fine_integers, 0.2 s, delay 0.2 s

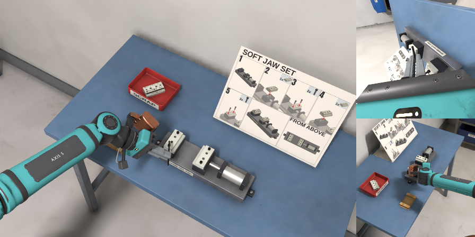R 638 -208 130, 38 -77 -51, -25 44 -86, 4. Camera 124 -525 1240, 49 27 -83, 55 -83 5
63814,-20783,12973,-6233,24833,-14315,416

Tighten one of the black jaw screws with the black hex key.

63426,-19398,12875,-3562,26221,-14984,13
